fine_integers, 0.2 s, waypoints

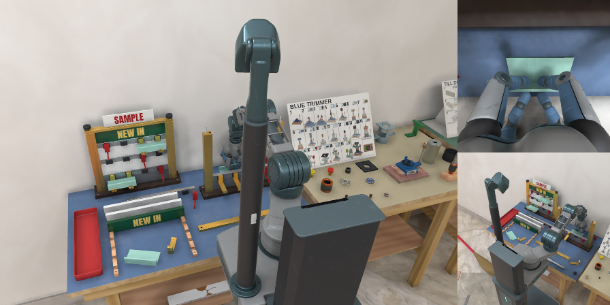R 743 -46 27, 17 1 -99, 67 73 12, 25, tips 0 -22 157, 22 0 157, 0 23 157, -22 0 157. Base. Camera -700 415 1096, 80 -24 -55, -28 -96 2
74289,-4607,2658,10886,27764,1047,2541,0,-2164,15717,2201,0,15713,0,2276,15730,-2235,0,15732,0,0,0

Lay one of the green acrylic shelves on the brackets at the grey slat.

74288,-4630,2521,10886,27756,1047,2052,0,-1762,15716,1800,0,15712,0,1776,15730,-1735,0,15732,3,0,-2
